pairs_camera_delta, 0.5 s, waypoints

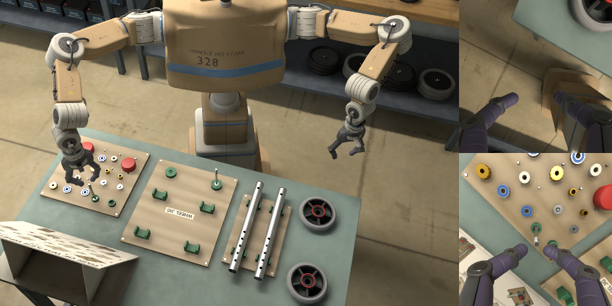R -457 88 1446, -1 59 81, 88 -37 29, 20, tips 0 -18 147, 0 18 147. L 389 4 1544, -1 59 80, -97 18 -15, 45, tips 0 31 146, 0 -30 146. Base. Camera 1344, 1 -59 -81

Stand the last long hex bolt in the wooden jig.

R: position x=-1 y=+19 z=+27 rotation rx=+0.0 ry=+0.0 rz=+0.1 grip=+1 index index_x=+0 index_y=+0 index_z=+0 | L: position x=+0 y=+0 z=+0 grip=+1 thumb thumb_x=+0 thumb_y=+0 thumb_z=+0 index index_x=+0 index_y=-1 index_z=+0 | base forward=+0 left=+0 turn_left=+0.0
